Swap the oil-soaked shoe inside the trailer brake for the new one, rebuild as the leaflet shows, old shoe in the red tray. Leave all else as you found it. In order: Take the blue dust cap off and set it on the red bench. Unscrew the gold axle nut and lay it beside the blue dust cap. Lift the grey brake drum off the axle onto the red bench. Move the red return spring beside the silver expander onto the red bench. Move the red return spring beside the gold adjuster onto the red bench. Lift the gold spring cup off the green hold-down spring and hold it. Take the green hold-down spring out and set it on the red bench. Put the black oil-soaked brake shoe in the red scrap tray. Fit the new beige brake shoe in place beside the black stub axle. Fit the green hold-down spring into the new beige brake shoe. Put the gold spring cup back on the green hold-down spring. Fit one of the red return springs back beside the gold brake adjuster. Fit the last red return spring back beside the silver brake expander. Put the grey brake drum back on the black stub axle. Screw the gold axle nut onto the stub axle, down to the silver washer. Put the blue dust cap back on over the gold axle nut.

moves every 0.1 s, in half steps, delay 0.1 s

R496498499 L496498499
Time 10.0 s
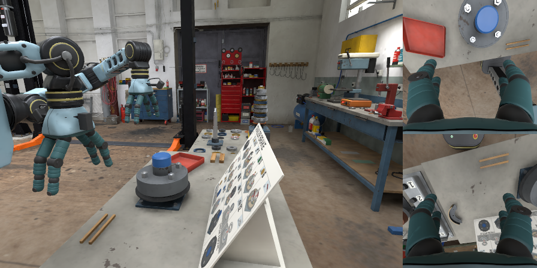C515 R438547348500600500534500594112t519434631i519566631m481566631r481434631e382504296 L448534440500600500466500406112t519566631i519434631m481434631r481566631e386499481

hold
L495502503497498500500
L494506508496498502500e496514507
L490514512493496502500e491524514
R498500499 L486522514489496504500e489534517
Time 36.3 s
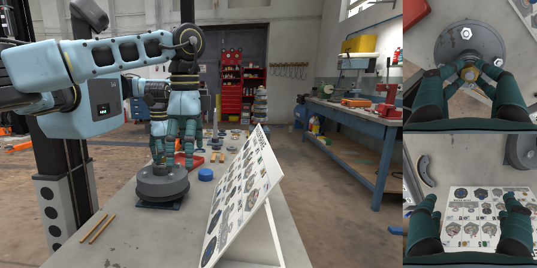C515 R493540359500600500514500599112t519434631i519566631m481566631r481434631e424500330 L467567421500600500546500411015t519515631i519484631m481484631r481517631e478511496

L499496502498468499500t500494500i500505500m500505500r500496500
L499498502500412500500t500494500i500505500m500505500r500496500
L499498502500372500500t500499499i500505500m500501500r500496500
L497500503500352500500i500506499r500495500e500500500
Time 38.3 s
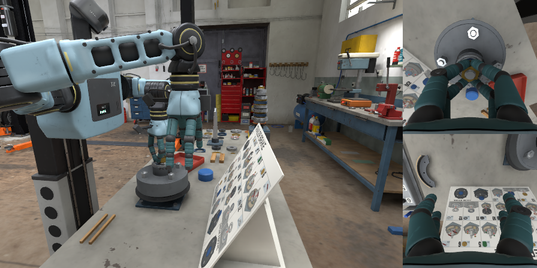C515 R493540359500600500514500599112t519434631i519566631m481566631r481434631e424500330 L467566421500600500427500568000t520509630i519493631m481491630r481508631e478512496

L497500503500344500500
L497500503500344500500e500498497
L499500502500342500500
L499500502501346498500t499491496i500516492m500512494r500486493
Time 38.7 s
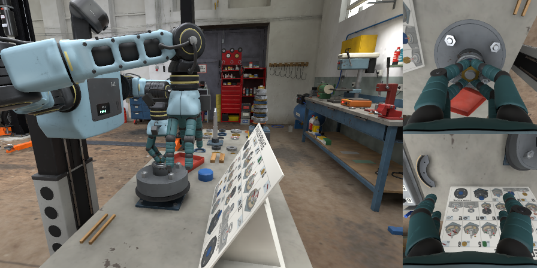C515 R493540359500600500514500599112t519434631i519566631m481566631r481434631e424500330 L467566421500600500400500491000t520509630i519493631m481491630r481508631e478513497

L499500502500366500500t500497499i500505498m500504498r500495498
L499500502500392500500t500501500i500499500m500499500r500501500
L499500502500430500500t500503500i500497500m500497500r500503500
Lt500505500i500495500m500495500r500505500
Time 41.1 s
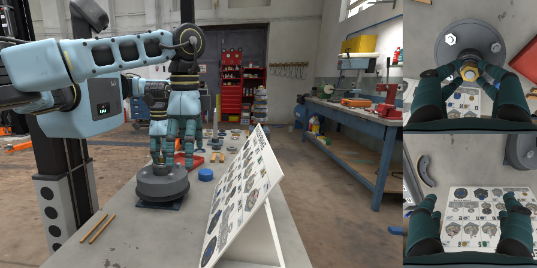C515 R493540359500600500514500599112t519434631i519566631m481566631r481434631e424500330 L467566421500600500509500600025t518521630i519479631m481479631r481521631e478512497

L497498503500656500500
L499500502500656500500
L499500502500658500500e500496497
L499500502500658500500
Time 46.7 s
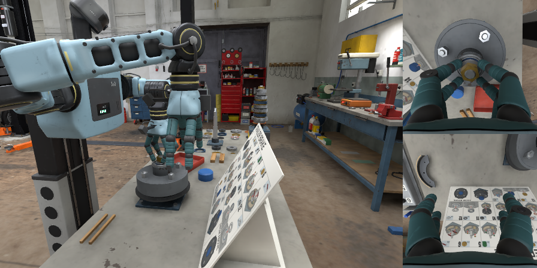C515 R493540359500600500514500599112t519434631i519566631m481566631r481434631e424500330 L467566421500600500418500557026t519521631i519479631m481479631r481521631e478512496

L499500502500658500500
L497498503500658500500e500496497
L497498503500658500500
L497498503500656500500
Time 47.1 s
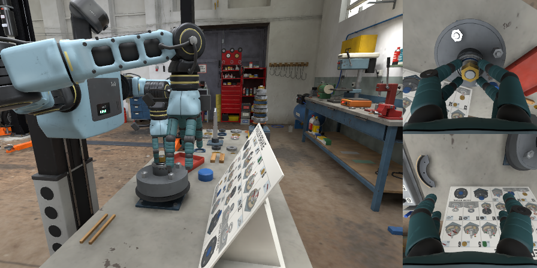C515 R493540359500600500514500599112t519434631i519566631m481566631r481434631e424500330 L467566421500600500488500599026t519521631i519479631m481479631r481521631e478512497

L497500503500656500500
L499500502500656500500
L499500502500658500500e500498497
L499498502500658500500
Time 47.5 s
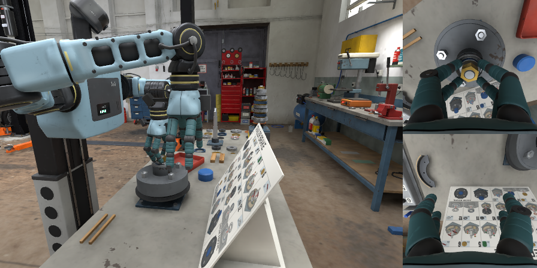C515 R493540359500600500514500599112t519434631i519566631m481566631r481434631e424500330 L467566421500600500565500576026t519521631i519479631m481479631r481521631e478512497

L497498503500658500500
L497498503500656500500
L497498503500656500500e500496497
L499500502498656499500
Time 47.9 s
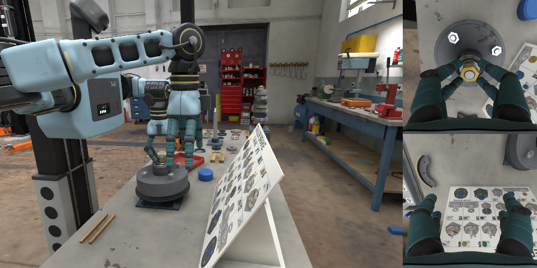C515 R493540359500600500514500599112t519434631i519566631m481566631r481434631e424500330 L467566421500600500600500502026t519521631i519479631m481479631r481521631e478512497

L499500502498656499500
L499500502498654499500t500496500i500505500m500504500r500495500
L497498503500634500500
L497498503500608500500t500496500i500505500m500504500r500495500e502492501
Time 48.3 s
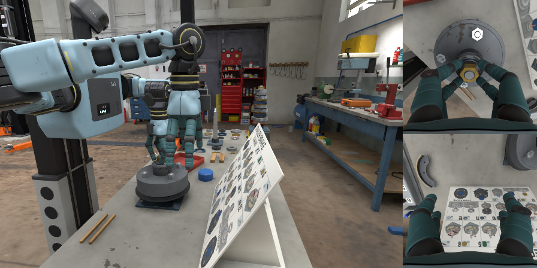C515 R493540359500600500514500599112t519434631i519566631m481566631r481434631e424500330 L467566421500600500569500428022t519519631i519481631m481480631r481519631e478511497

L497498503500568500500t500496500i500505500m500504500r500495500
L499498502498530499500t500496500i500505500m500504500r500495500
L499496502498468499500t500496500i500505500m500504500r500495500
L497498503500412500500t500496500i500505500m500504500r500495500
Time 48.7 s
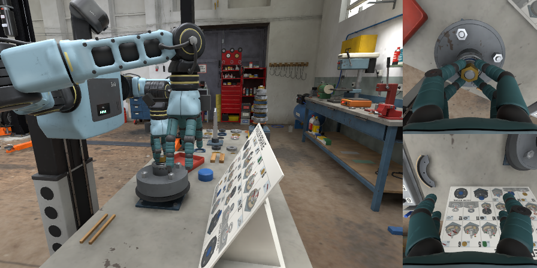C515 R493540359500600500514500599112t519434631i519566631m481566631r481434631e424500330 L467566421500600500539500408012t519514631i519486631m481485631r481514631e478510497

L499498504500372500500t500496500i500506500m500504500r500494500
L497498503500352500500t500496500i500506499m500505500r500494499
L499498502500346500500t499500500i500506499m500499500r500493499
L499500502500344500500t500499500i500503499m500501500r500496499e500498497
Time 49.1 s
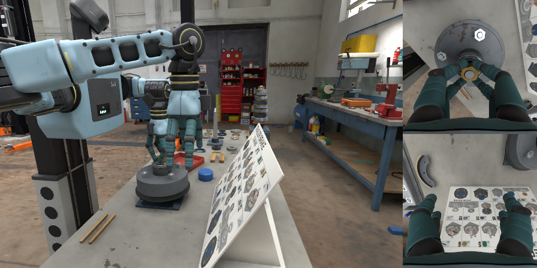C515 R493540359500600500514500599112t519434631i519566631m481566631r481434631e424500330 L467566421500600500586500449006t519511631i519489632m481487631r481512632e478511497

L499500502500344500500t500495497i500510495m500509496r500489495
L499500502500344500500t500489496i500517492m500517493r500483492
L499500502500342500500t500487494i500522489m500521490r500479489
L499498502500342500500m500518491e500500497
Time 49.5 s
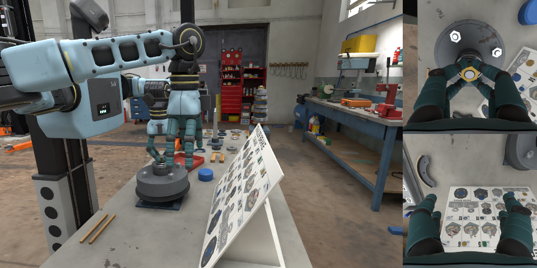C515 R493540359500600500514500599112t519434631i519566631m481566631r481434631e424500330 L467566421500600500596500529002t519509630i519491631m481490631r481509631e478511497

L499498502500342500500
L500498503500344500500
L500498503500344500500r500483491
L500498503500344500500e500498497
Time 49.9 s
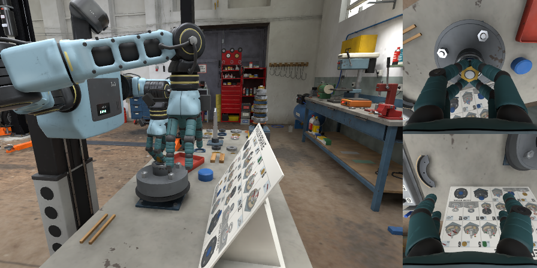C515 R493540359500600500514500599112t519434631i519566631m481566631r481434631e424500330 L467566421500600500542500591001t520508630i519492631m481491630r481507631e478511496

L500498503500342500500
L500498503500342500500
L500498503498342499500
L500498503498342499500e500500500
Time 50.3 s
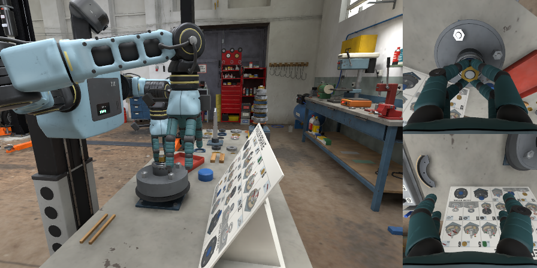C515 R493540359500600500514500599112t519434631i519566631m481566631r481434631e424500330 L467566421500600500461500592000t520508630i519492631m481491630r481508631e478511496

L499498502498342499500
L499498502500342500500
L499498502500344500500e500500497
L499498502500344500500
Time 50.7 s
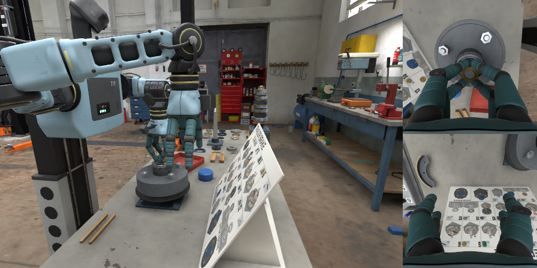C515 R493540359500600500514500599112t519434631i519566631m481566631r481434631e424500330 L467566421500600500405500532000t520508630i519492631m481491630r481508631e478512496

L499498502500344500500
L499498502500346500500t499492497i500515493m500512495r500487494e500502500
L500498503500366500500t500497499i500505498m500504498r500496498
L500500503500392500500t500501500i500499500m500499500r500501500
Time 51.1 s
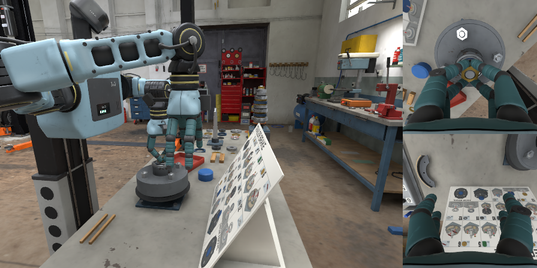C515 R493540359500600500514500599112t519434631i519566631m481566631r481434631e424500330 L467566421500600500412500452000t520509630i519492631m481491630r481508631e478512496

L499500502500430500500t500503500i500497500m500497500r500503500
Lt500505500i500495500m500495500r500504500
Lt499512500i500488499m500488500r500512499
Lt499512500i500487499m500487500r500513499
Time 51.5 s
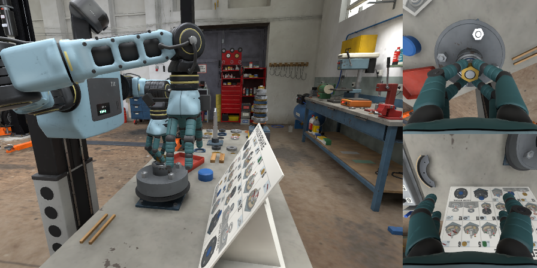C515 R493540359500600500514500599112t519434631i519566631m481566631r481434631e424500330 L467566421500600500437500423008t520513630i519488631m481487630r481511631e478512497

Lt499507501m500491501r500513500
Li500496500m500498500r500505500
L497498503500508500500t500499501i500501501m500502501r500500501
L499498504498546499500t500499500
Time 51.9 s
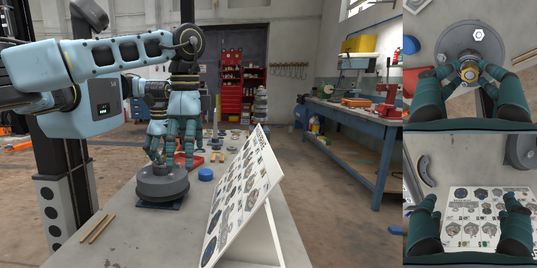C515 R493540359500600500514500599112t519434631i519566631m481566631r481434631e424500330 L467566421500600500437500422028t519522631i519477631m481478631r481523631e478512496

L499498504498592499500r500498500e500494497
L497500503498628499500i500501500
L497500503500648500500r500499500
L497500503500654500500
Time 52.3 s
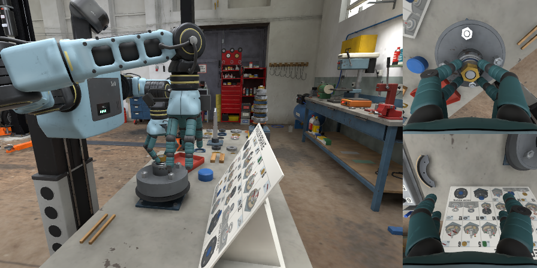C515 R493540359500600500514500599112t519434631i519566631m481566631r481434631e424500330 L467566421500600500409500458025t519521631i519479631m481480631r481521631e478512497

L499498502500656500500e499496494
L499498502500656500500
L499498502500656500500
L499498502500656500500
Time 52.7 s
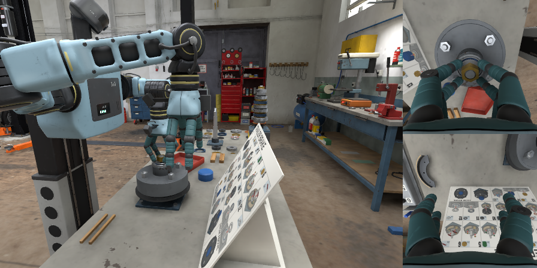C515 R493540359500600500514500599112t519434631i519566631m481566631r481434631e424500330 L467566421500600500408500539025t519521631i519480631m481480631r481521631e478511497

L499498502498658499500e500496497
L497500503498658499500
L497500503500658500500
L497500503500656500500
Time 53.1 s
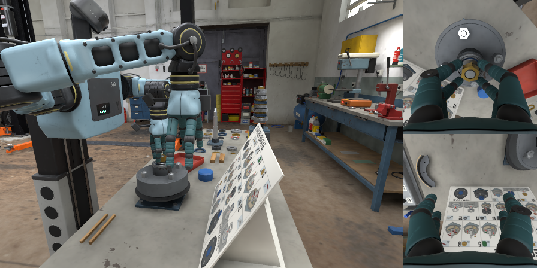C515 R493540359500600500514500599112t519434631i519566631m481566631r481434631e424500330 L467566421500600500467500595025t519521631i519480631m481480631r481521631e478511497

L499498502500656500500
L499498502500656500500e500496497
L499498502500656500500
L497500503500658500500
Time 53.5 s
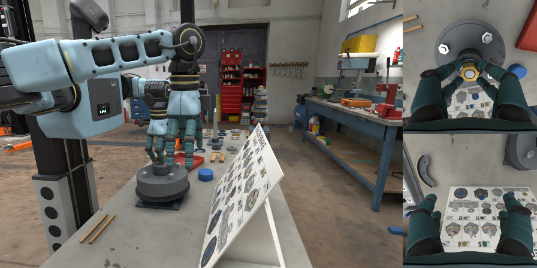C515 R493540359500600500514500599112t519434631i519566631m481566631r481434631e424500330 L467566421500600500548500588025t519521631i519480631m481480631r481521631e478512497

L497500503500658500500
L497500503498658499500e500498497
L499498502498656499500
L499498502498656499500
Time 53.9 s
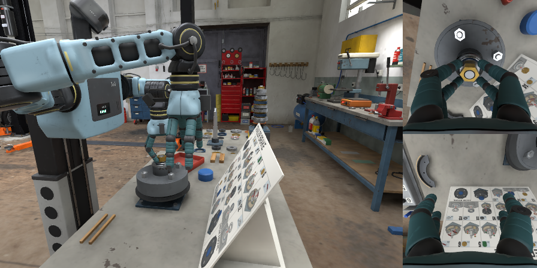C515 R493540359500600500514500599112t519434631i519566631m481566631r481434631e424500330 L467566421500600500597500523025t519521631i519480631m481480631r481521631e478511497

L497498503500656500500
L497500503500656500500
L497500503500654500500t500495500i500505500m500506500r500495500e502494501
L499500502498634499500
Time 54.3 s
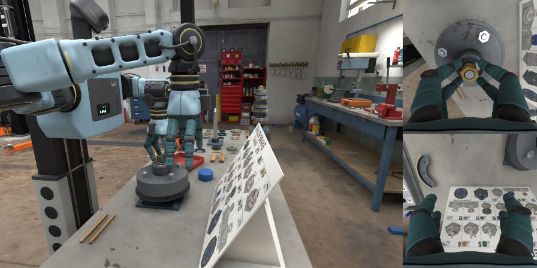C515 R493540359500600500514500599112t519434631i519566631m481566631r481434631e424500330 L467566421500600500582500443025t519521631i519480631m481480631r481521631e478511497

L499498502498608499500t500495500i500505500m500506500r500495500
L499498502498568499500t500495500i500505500m500506500r500495500
L497496503500528500500t500495500i500506500m500506500r500495500
L499496504500466500500t500495500m500506500r500495500
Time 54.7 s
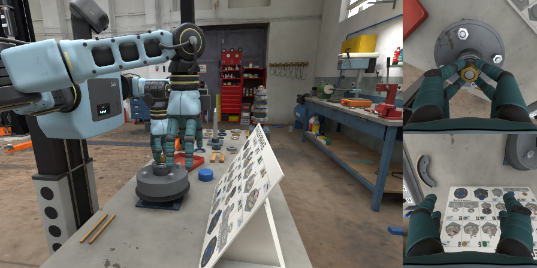C515 R493540359500600500514500599112t519434631i519566631m481566631r481434631e424500330 L467566421500600500540500408013t519514631i519485631m481487632r481515631e478510497

L499498504500410500500t500495500i500506500m500500499r500495500
L499498502500368500500t500495500i500506500r500494500
L499498502500348500500t500500499i500506500r500494500e500498497
L499500502500340500500t500501499i500507499r500493499
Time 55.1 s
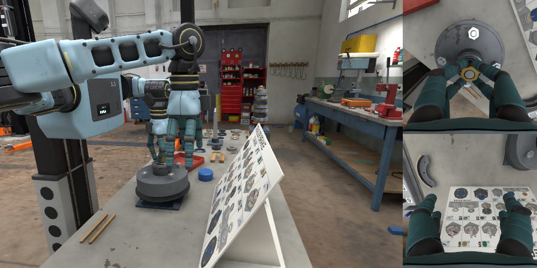C515 R493540359500600500514500599112t519434631i519566631m481566631r481434631e424500330 L467565421500600500575500434005t519510632i519489632m481486631r481511632e478511497

L497500503500338500500t500497499i500505498m500503499r500497498
L497500503500336500500t500492498i500511495m500510497r500490496
L499500502500336500500t500487495i500518490m500517493r500483491e500502497
L499500502500336500500t500486494i500522488m500519491r500478489
